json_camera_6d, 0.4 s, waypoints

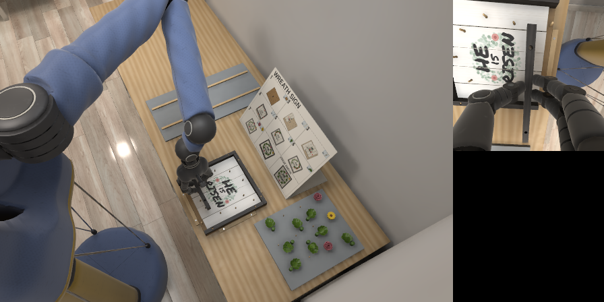R -112 125 1200, 2 50 87, -88 41 -22, 7, tips 0 -16 175, 15 14 178, -15 14 177. Base. Camera 1187, -2 -50 -87
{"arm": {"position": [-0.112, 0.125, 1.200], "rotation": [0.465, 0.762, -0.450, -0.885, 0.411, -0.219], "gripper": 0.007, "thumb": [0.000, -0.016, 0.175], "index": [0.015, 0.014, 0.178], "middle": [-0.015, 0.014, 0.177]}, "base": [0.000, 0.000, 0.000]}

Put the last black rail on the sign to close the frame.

{"arm": {"position": [-0.125, 0.187, 1.181], "rotation": [0.465, 0.764, -0.448, -0.885, 0.407, -0.224], "gripper": 0.000, "thumb": [0.000, 0.013, 0.161], "index": [0.015, -0.009, 0.166], "middle": [-0.015, -0.009, 0.167]}, "base": [0.000, 0.000, 0.000]}
